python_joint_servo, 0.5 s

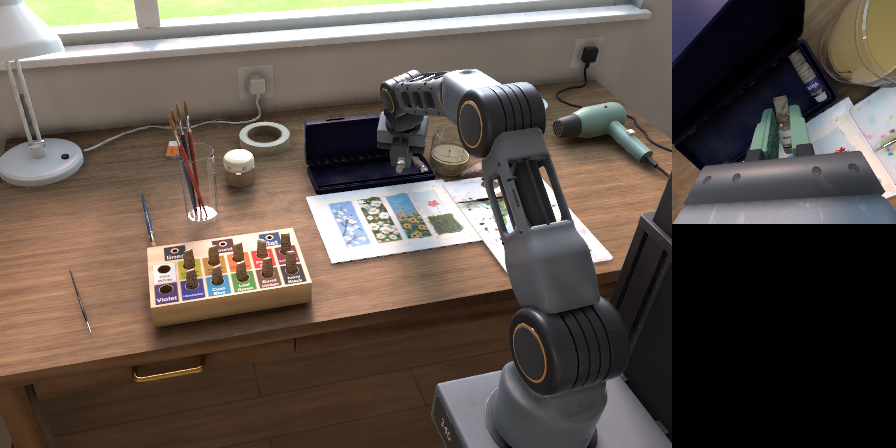R joints 87 45 71 -14 47 38, 53 -624 53, -17 -31 -93, -89 45 1, 17. Torso joints 331. Base. Camera 524 496 794, -23 -76 -61, -96 27 3
arm.servo_j([1.526, 0.782, 1.237, -0.251, 0.821, 0.658])
arm.gripper.move(0.017)
torso.move(0.331)
base.move(0.000, 0.000, 0.000)

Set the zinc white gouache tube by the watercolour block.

arm.servo_j([1.381, 0.434, 1.797, -0.297, 0.609, 0.687])
arm.gripper.move(0.010)
